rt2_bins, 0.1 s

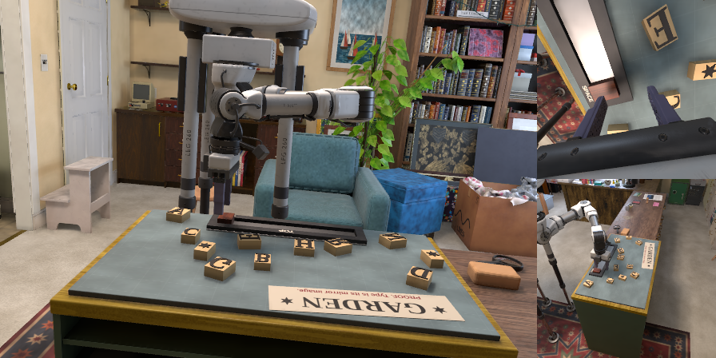R 591 37 830, 0 0 -100, 100 -5 0, 61. Base. Camera 1524 185 1137, -97 -5 -25, -7 99 8

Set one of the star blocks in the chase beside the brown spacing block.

0 145 127 129 128 128 123 113 128 128 128
